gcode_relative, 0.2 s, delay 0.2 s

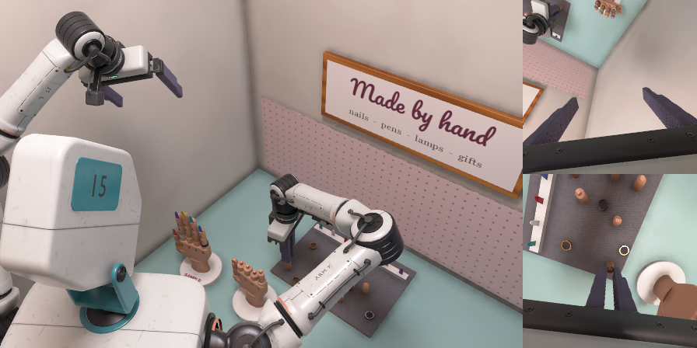R 462 -281 875, 0 0 -100, -92 40 0, 13. L 495 15 1379, 56 -10 -82, -5 99 -15, 128. Base. Camera -338 -342 1930, 73 11 -68, 9 -99 -6

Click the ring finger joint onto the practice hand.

T1 G91 G1 X0.0 Y0.2 Z-1.7 A0.0 B0.0 C0.0 S0.0
